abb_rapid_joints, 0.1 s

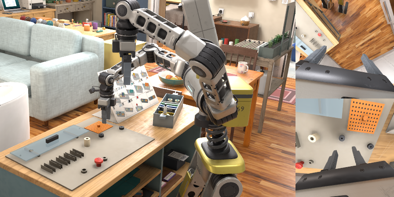R joints 102 60 -119 100 -87 71 59, 441 -318 108, 0 0 -100, -36 -93 0, 45. L joints 154 36 -122 78 -45 111 -145, 392 242 512, 0 0 -100, 0 100 0, 110. Torso joints 449. Base. Camera 479 1409 878, -13 -93 -35, -99 12 5
T_ROB_R: MoveAbsJ [102.3,59.8,-118.7,99.7,-86.5,71.1,59.1], vmax, fine, tool0;
T_ROB_R: g_MoveTo 45.2;
T_ROB_L: MoveAbsJ [153.8,36.2,-121.9,77.9,-44.9,111.3,-144.5], vmax, fine, tool0;
T_ROB_L: g_MoveTo 110.0;
Set_torso [449.1];
Set_base [0.0,0.0,0.0];

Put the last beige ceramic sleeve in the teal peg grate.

T_ROB_R: MoveAbsJ [99.3,49.6,-116.3,91.1,-83.9,70.5,60.3], vmax, fine, tool0;
